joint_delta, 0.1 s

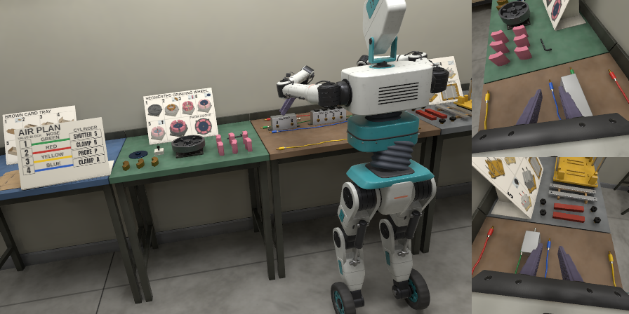R joints 96 23 -99 60 -110 108 124, 590 -334 138, -2 -57 -82, -100 3 0, 40. L joints 86 23 -82 66 -127 112 118, 597 300 126, 8 57 -82, 99 -14 0, 43. Torso joints 373. Base. Camera -1373 813 733, 91 -10 -39, -15 -98 -10

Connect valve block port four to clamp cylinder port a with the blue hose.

R466497486497492466518489 L498505444499532453527494 B500500500
